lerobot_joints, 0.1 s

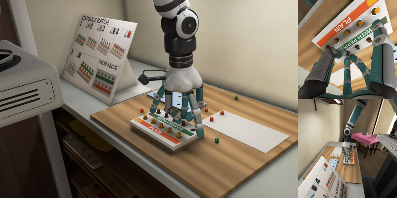R joints 8 37 121 0 22 -8, 491 -59 63, 0 0 -100, 100 0 0, 13, tips 0 -15 147, 92 -30 144, 9 11 147, -9 12 147, -91 -29 144. Torso joints 807. Base. Camera 2 -589 451, 53 74 -41, 79 -61 -8
{"j1.pos": 8.0, "j2.pos": 36.7, "j3.pos": 120.8, "j4.pos": 0.4, "j5.pos": 22.4, "j6.pos": -8.3, "grip.pos": 8, "thumb_x.pos": 0.0, "thumb_y.pos": -14.9, "thumb_z.pos": 146.9, "index_x.pos": 92.4, "index_y.pos": -30.2, "index_z.pos": 144.0, "middle_x.pos": 8.9, "middle_y.pos": 10.7, "middle_z.pos": 146.7, "ring_x.pos": -8.5, "ring_y.pos": 11.6, "ring_z.pos": 146.7, "little_x.pos": -91.1, "little_y.pos": -29.5, "little_z.pos": 143.9, "t1.pos": 806.8, "forward.pos": 0.0, "left.pos": 0.0, "turn_left.pos": 0.0}

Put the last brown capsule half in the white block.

{"j1.pos": 7.0, "j2.pos": 34.8, "j3.pos": 120.7, "j4.pos": 0.3, "j5.pos": 24.4, "j6.pos": -8.7, "grip.pos": 12, "thumb_x.pos": 0.0, "thumb_y.pos": -17.6, "thumb_z.pos": 146.9, "index_x.pos": 105.4, "index_y.pos": -34.2, "index_z.pos": 136.0, "middle_x.pos": 10.7, "middle_y.pos": 13.8, "middle_z.pos": 146.9, "ring_x.pos": -10.2, "ring_y.pos": 13.8, "ring_z.pos": 146.9, "little_x.pos": -104.1, "little_y.pos": -33.5, "little_z.pos": 135.9, "t1.pos": 806.8, "forward.pos": 0.1, "left.pos": -0.1, "turn_left.pos": 0.0}
